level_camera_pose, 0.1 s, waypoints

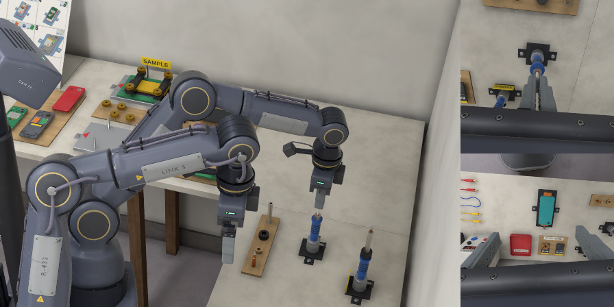R 43 1018 1019, 0 100 0, 12 0 99, 110. L 260 1218 1334, 0 100 0, 26 0 96, 4. Base. Camera 2181, 2 63 78, 100 -4 0
R511754505500600500512500599110 L565804584500600500526500596004 B500500500

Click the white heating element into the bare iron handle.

L565804584500600500526500596031
